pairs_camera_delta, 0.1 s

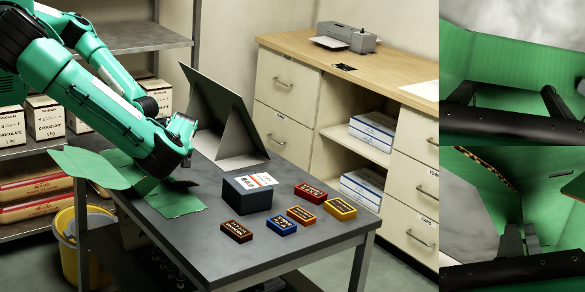R -167 78 1911, -29 65 70, -83 19 -52, 0. L -247 72 1977, -5 90 42, 55 38 -74, 100. Base. Camera 1763, 6 -91 -42

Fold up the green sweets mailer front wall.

R: position x=+0 y=+6 z=+3 rotation rx=-0.2 ry=+0.0 rz=-0.1 | L: position x=-4 y=+13 z=+7 rotation rx=-0.2 ry=-0.3 rz=+0.2 grip=+1 | base forward=+0 left=+0 turn_left=+0.0
